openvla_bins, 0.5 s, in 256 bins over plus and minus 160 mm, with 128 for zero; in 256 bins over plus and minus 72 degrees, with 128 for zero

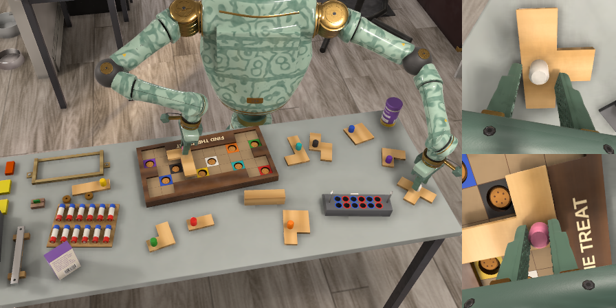R -163 -19 1670, -21 67 71, -24 -74 62, 21. L 643 99 1611, 0 65 76, -80 46 -39, 37. Base. Camera 2195, 1 -65 -76

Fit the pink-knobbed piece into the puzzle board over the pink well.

128 136 137 128 128 128 44 128 136 138 128 128 128 86 128 128 128
